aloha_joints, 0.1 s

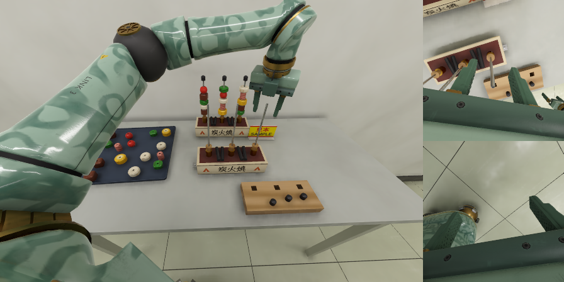R joints 19 64 -43 94 77 -72 44, 368 -434 597, 0 0 -100, 0 -100 0, 110. L joints 123 18 -95 73 -116 110 22, 609 90 1054, 19 1 -98, 4 -100 0, 52. Torso joints 236. Base. Head 30 42. Camera 184 41 1276, 64 37 -67, 50 -87 0
[2.146, 0.311, -1.666, 1.281, -2.032, 1.920, 0.379, 0.47, 0.330, 1.111, -0.743, 1.640, 1.338, -1.248, 0.773, 1.00, 0.236, 0.000, 0.000, 0.000, 0.521, 0.732]

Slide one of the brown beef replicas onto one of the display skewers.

[2.146, 0.310, -1.667, 1.280, -2.032, 1.920, 0.378, 0.47, 0.331, 1.110, -0.743, 1.640, 1.338, -1.249, 0.773, 1.00, 0.236, 0.000, 0.000, 0.000, 0.521, 0.732]
